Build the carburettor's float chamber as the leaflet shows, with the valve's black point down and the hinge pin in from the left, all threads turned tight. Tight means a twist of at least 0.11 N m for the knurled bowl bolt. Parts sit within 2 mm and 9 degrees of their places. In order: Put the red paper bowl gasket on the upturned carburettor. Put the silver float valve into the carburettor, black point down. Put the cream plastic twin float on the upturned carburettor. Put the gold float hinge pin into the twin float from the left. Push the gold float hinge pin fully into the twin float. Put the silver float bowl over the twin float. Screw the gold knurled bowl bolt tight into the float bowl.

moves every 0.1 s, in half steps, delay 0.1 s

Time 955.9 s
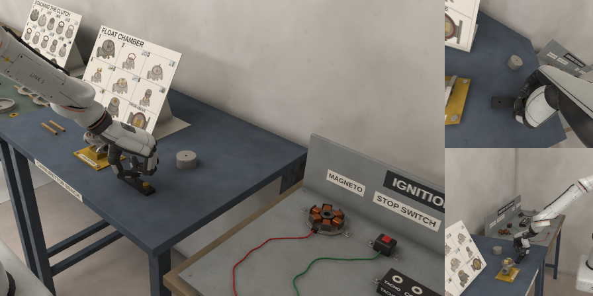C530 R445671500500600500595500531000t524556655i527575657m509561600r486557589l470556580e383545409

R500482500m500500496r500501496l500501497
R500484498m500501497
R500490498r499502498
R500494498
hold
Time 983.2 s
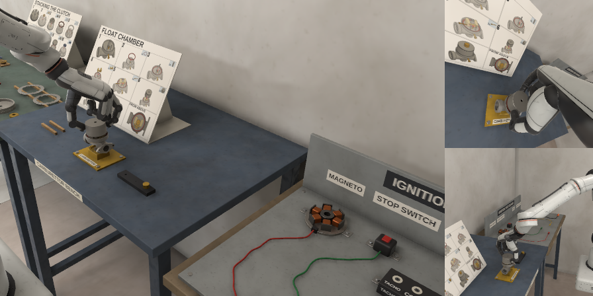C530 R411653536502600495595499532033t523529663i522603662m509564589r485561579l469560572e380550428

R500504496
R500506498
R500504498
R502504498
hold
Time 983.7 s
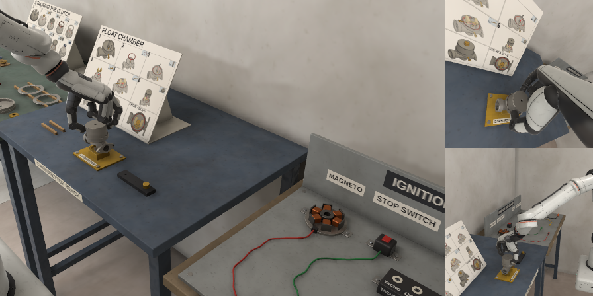C530 R411655536502600495595499532033t523529663i522603662m509564589r485561579l469560572e380550429

hold
R500500496
hold
R500500498
hold
Rt500503499i500497499
Rt501500500i500499500
Rt500499502i500501502
Rt500499504i500502504
Rt499498506i499502506
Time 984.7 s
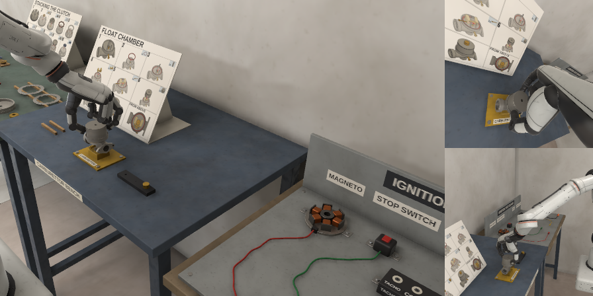C530 R411655536502600495595499532035t523528664i522604663m509564589r485561579l469560572e380550429

Ri500502506
Rt500498503i500502504m500499503r500499502l500499502
Rt499498501m500499508l500500504
Rt499499499m500499508r500497508l500498505
Rt499499499m500500509r500498505l502497508
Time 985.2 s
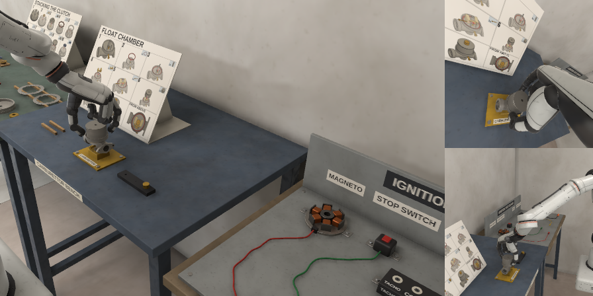C530 R411655536502600495595499532039t522525670i522608671m509563592r485560581l468559574e380550429

Ri500501500m500499508r501496506
Rm500499507r501498505l501499503
Rl500500503
Rr500500503
R502492498r499501502
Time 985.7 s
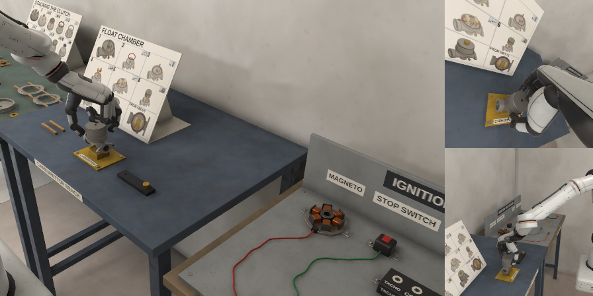C530 R411655536502600495595499532040t521524669i522609671m509562605r487556590l469556582e380550429

R502486498r499501502l501499501
R500478498
R500472498r500501501
R500464498
R506460492502502500500t501504492i501494490
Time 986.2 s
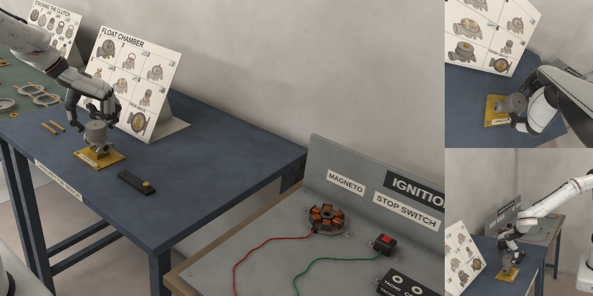C530 R411651536502600495595499532040t521524669i522609671m509562605r486557593l470555585e380550428

R511462483502508504500t502511486i502489486
R525468471504518508500t502511487i502489488
R542478456505526510500t501510493i501491495
R557496439504532508500t501506498i501494499
R568512426502538508500t501504500i501495500
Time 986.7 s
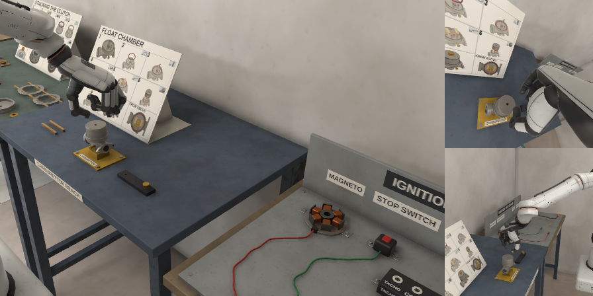C530 R416643530497600499598503520021t523537655i524596657m509562605r486557593l470555585e381548421

R574528422500540504500t501503500
R578542420498538498500t500499500i500500499
R576550420498536496500t500502499i500498499m500500499r500500499l500500499
R576554422498534494500t500502500i500499500m500500501r500500501l501500500
R572556424496530492500t500501499i500498500m499500500r500501500l500500499
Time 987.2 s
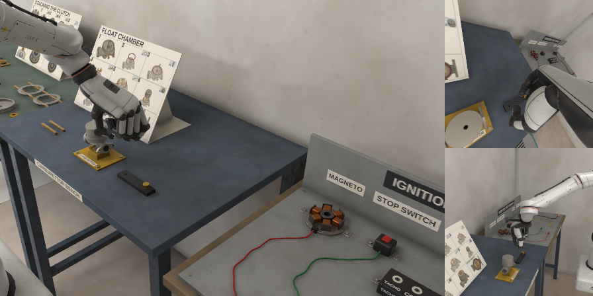C530 R436651510494600502599506485015t524540655i525591656m509562605r486557593l470555584e383547416

R563556433496526492500t500501500i500500501m499500501r500500501l500500501
R549550447496520492500t500501500i500499500m500500499r500500499l500500499
R534542460498514492500i499500500m500500501r500500501l500500501
R519532475498508494500
R509522488m500500501
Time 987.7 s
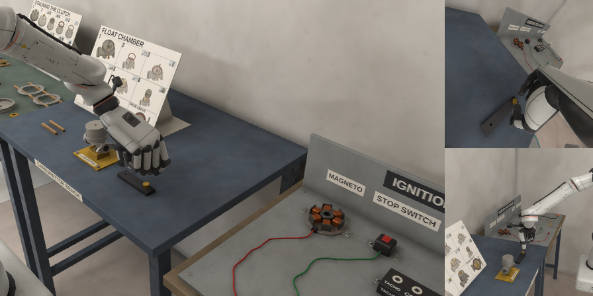C530 R451665494499600501593501464012t524543654i525590656m509562605r486557593l470555584e387547419

R504512496
hold
R498500498500500500500
hold
hold
hold
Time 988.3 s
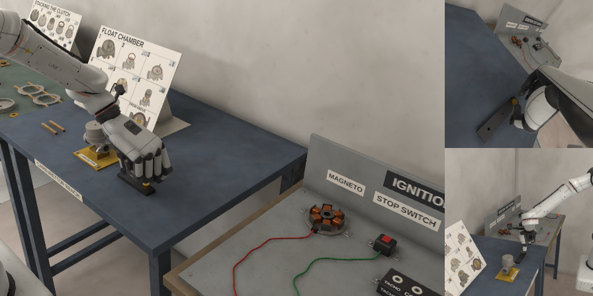C530 R452669493500600500593500463011t524543654i525591656m509562606r486557594l469555585e388548420

R502504500
R502508500
R502514500
R502518500
R500518500
R500516498
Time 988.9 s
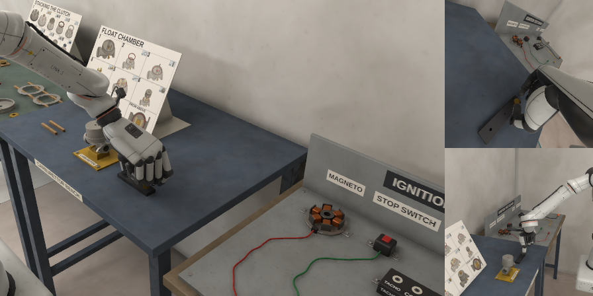C530 R453672493500600500593500463011t524543654i525591656m509562606r486557594l469555585e389548423

R500510498
R500504498
R500500498
hold
hold
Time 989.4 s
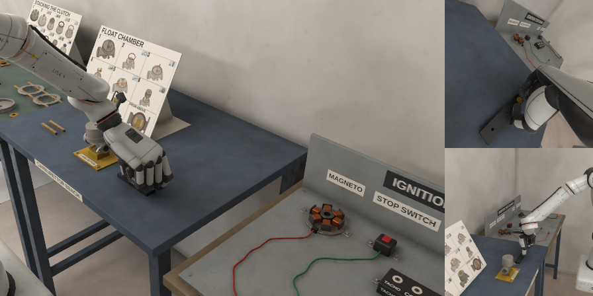C530 R453675493500600500593500463011t524543654i525591656m509562606r486557594l469555585e389549424

R502498498
Rt500502500i500497500
Rt500508500i501492500
Rt500501500i500499500r500500499l501500499
Rt500503499i500497499m500500497r500500497l501500497
Rt500501500i501496500m500501500r500500499l501500500
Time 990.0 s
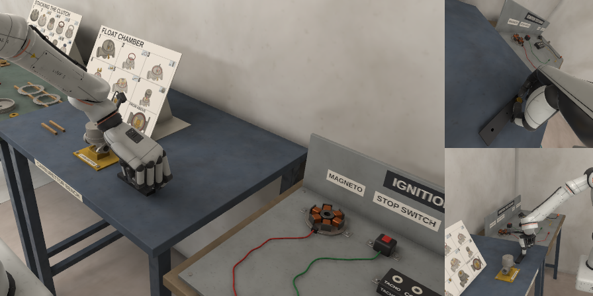C530 R453675493500600500593500463006t524547654i525587657m509562606r486557594l470555585e389549424

Ri501495500r500500501l500500501
Rt500503500i500495500m500500502
Rt500500499i500500499
Rt500503498i500498498m500500497r500500497l500501497
Ri501497498m500499495r500500496l501501496
